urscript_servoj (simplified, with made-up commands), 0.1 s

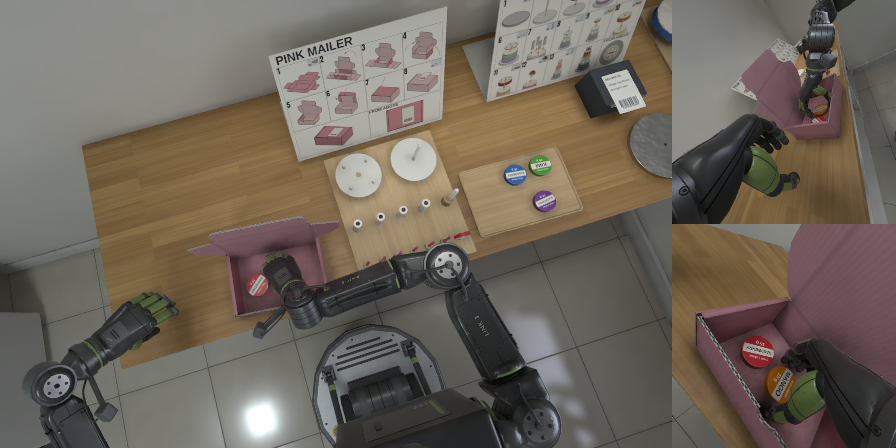R joints 92 -5 -92 88 56 -78 79, 453 176 21, -1 1 -100, 95 32 0, 69, tips 15 5 125, 22 89 125, 4 89 126, -12 88 121, -27 90 109. L joints 64 82 -40 83 127 -85 -54, 427 424 164, 13 -22 -97, -47 84 -26, 44, tips 15 -17 125, 21 -77 125, 4 -77 125, -12 -77 122, -28 -79 109. Torso joints 322. Base. Camera 324 67 1050, 22 -6 -97, -30 -95 0
right: servoj([1.6022, -0.0913, -1.6092, 1.5317, 0.9743, -1.3626, 1.3851])
right: rq_move(72)
right: set_thumb([0.015, 0.005, 0.125])
right: set_index([0.022, 0.089, 0.125])
right: set_middle([0.004, 0.089, 0.126])
right: set_ring([-0.012, 0.088, 0.121])
right: set_little([-0.027, 0.090, 0.109])
left: servoj([1.1249, 1.4327, -0.6906, 1.4557, 2.2223, -1.4916, -0.9440])
left: rq_move(137)
left: set_thumb([0.015, -0.017, 0.125])
left: set_index([0.021, -0.077, 0.125])
left: set_middle([0.004, -0.077, 0.125])
left: set_ring([-0.012, -0.077, 0.122])
left: set_little([-0.028, -0.079, 0.109])
set_torso([0.322])
set_base([0.000, 0.000, 0.0000])

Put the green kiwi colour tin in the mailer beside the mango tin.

right: servoj([1.6672, -0.0921, -1.5318, 1.5229, 1.0442, -1.4211, 1.3377])
right: rq_move(73)
right: set_ring([-0.012, 0.089, 0.121])
right: set_little([-0.027, 0.091, 0.109])
left: servoj([1.1244, 1.4338, -0.6905, 1.4566, 2.2231, -1.4911, -0.9442])
left: rq_move(136)
left: set_middle([0.004, -0.076, 0.125])
set_base([0.000, 0.000, 0.0001])
